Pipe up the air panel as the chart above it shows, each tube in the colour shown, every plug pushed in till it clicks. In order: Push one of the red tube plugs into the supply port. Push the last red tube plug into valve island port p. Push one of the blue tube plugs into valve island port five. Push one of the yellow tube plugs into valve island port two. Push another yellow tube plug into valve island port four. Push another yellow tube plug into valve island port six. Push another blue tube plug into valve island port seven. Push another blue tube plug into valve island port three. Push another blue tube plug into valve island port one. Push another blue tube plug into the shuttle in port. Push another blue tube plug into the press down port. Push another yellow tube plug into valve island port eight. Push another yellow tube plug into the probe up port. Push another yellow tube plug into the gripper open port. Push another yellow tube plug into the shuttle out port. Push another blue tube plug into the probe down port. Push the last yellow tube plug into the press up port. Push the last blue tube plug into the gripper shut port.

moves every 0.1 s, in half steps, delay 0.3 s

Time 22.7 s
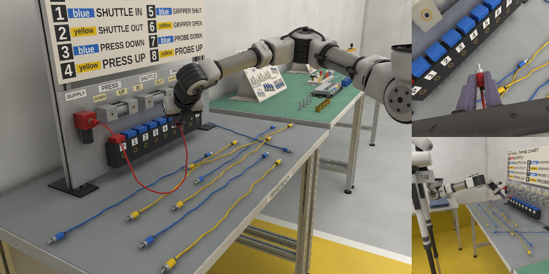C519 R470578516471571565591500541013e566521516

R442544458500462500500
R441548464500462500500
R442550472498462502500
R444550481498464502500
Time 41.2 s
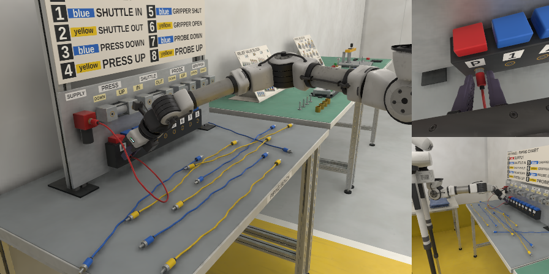C519 R434598506440571537553500585021e553537510

hold
hold
hold
hold
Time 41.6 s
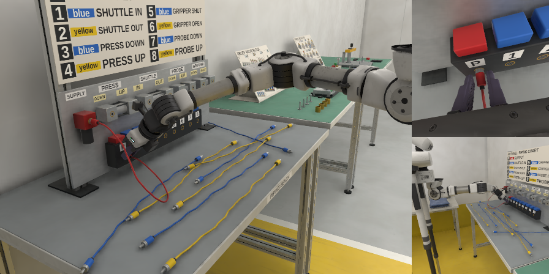C519 R434598506440571537553500585021e553537510

hold
hold
hold
hold
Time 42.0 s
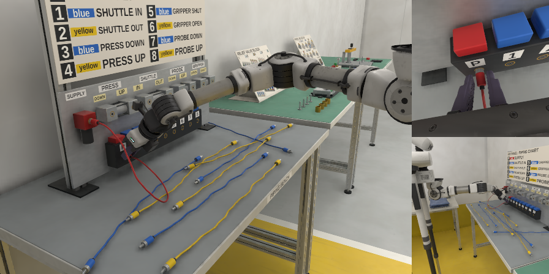C519 R434598506440571537553500585021e553537510

hold
R509486493
R520470489
R528452492500508500500
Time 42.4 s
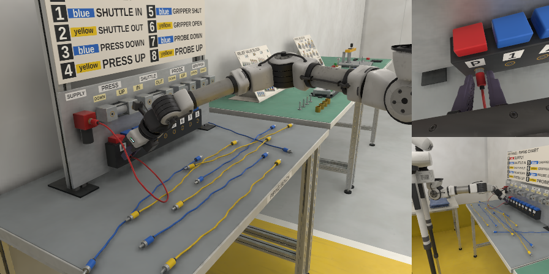C519 R434598506440571537553500585021e553537510

R528442501500518500500
R529436507500528500500
R534436514500534500500
R538436518500538500500
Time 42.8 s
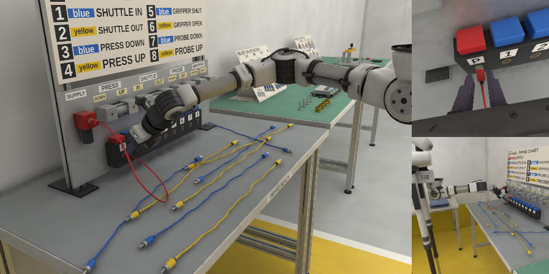C519 R438591505441571539556500583021e555531511

R539440521500538500500
R543446523500538500500
R546454526500538498500e502464490
R554466531500540498500
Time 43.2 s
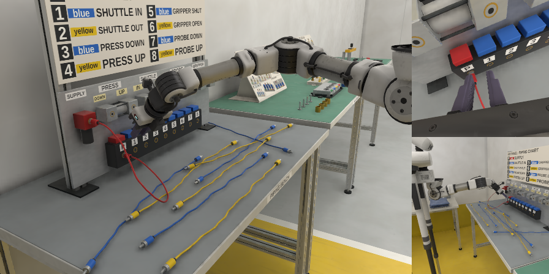C519 R445579508452571552574500567021e556524510

R557480534500540500500
R559498534500540500500
R557514534500538500500
R554530531500538498500
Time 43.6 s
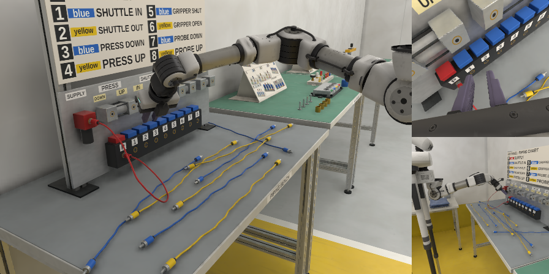C519 R456570514470571564591500542021e557518509

R550540528500538498500
R545548523500540498500
R539554521500540500500
R536558518500538500500
